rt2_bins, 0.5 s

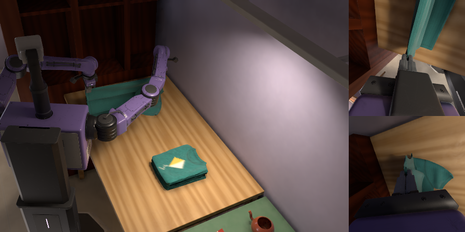R 695 -481 956, 34 0 -94, -86 -42 -31, 6. L 515 -87 957, 28 14 -95, -85 -42 -31, 4. Base. Camera -1060 -436 2119, 76 -7 -64, -2 -100 8

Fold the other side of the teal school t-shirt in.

0 128 128 128 128 128 128 238 128 128 128 128 128 128 237 128 128 128
